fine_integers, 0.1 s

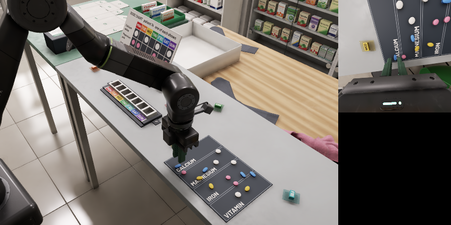R 535 -296 49, 0 0 -100, -18 -98 0, 16. Base. Camera 80 -722 729, 54 55 -64, 71 -70 -1
53507,-29564,4913,-31246,2854,41,1567,0,0,0

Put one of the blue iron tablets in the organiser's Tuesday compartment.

53481,-29848,4789,-31278,2798,64,1567,1,0,0
